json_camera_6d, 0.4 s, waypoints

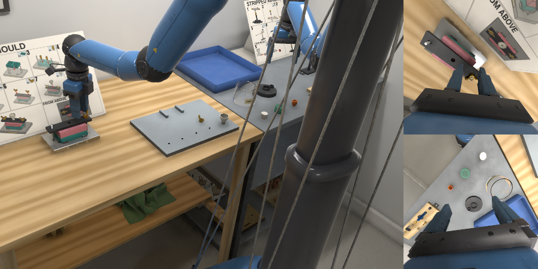R 305 -285 1626, -10 82 56, -98 1 -19, 94. L -397 -76 1393, -10 82 56, 32 -50 80, 35. Base. Camera 844, 10 -82 -56
{"right": {"position": [0.305, -0.285, 1.626], "rotation": [0.164, 0.567, -0.807, -0.981, 0.011, -0.192], "gripper": 0.094}, "left": {"position": [-0.397, -0.076, 1.393], "rotation": [-0.941, -0.260, 0.215, 0.323, -0.503, 0.802], "gripper": 0.035}, "base": [0.000, 0.000, 0.000]}

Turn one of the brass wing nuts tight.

{"right": {"position": [0.304, -0.286, 1.626], "rotation": [0.164, 0.567, -0.807, -0.981, 0.011, -0.192], "gripper": 0.094}, "left": {"position": [-0.363, -0.065, 1.383], "rotation": [-0.942, -0.258, 0.217, 0.323, -0.505, 0.801], "gripper": 0.036}, "base": [0.000, 0.000, 0.000]}
